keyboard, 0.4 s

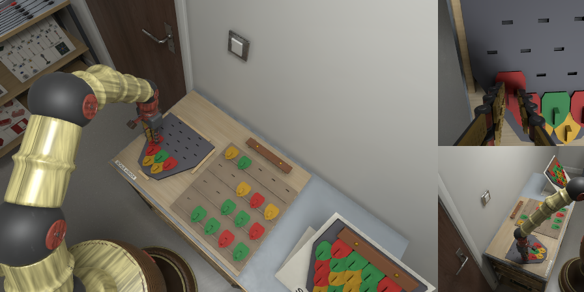R -252 990 546, -8 99 -9, 76 0 -65, 20. Base. Camera 1042, 2 89 46, 100 -2 0

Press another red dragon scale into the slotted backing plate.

> d4 r14 s1
